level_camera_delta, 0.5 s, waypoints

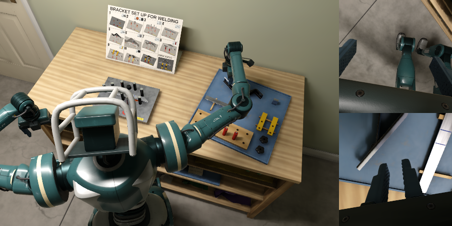R 323 1088 904, 10 99 -6, -3 -5 -100, 20. L -531 1043 581, 0 100 0, 96 0 29, 110. Base. Camera 1200, 1 84 54, 100 -1 0

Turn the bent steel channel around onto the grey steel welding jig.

R576529507505548494500 L500500500 B500500500
